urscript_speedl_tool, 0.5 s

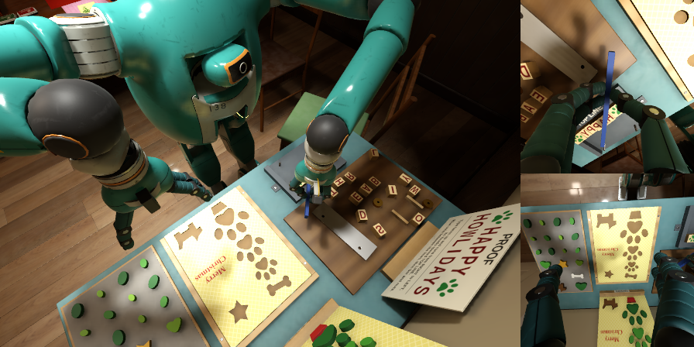R -173 399 166, 0 100 0, 78 0 63, 126, tips 0 -75 146, 12 74 147, -12 74 147. L 111 578 294, 0 100 -1, -99 0 13, 4, tips 0 11 145, 12 -9 146, -12 -10 146. Base. Camera 664, -2 85 53, 100 3 0

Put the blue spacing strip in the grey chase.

speedl(in_tool([0.000, 0.000, 0.000, 0.00, 0.00, 0.00]), a=5) # right
rq_move(0) # right
set_thumb([0.000, 0.000, 0.000]) # right
set_index([0.000, 0.000, 0.000]) # right
set_middle([0.000, 0.000, 0.000]) # right
speedl(in_tool([-0.212, 0.076, 0.034, -0.01, 0.00, 1.68]), a=5) # left
rq_move(255) # left
set_thumb([0.000, 0.000, 0.000]) # left
set_index([0.000, 0.000, 0.000]) # left
set_middle([0.000, 0.002, -0.002]) # left
set_base([0.000, 0.000, 0.000])
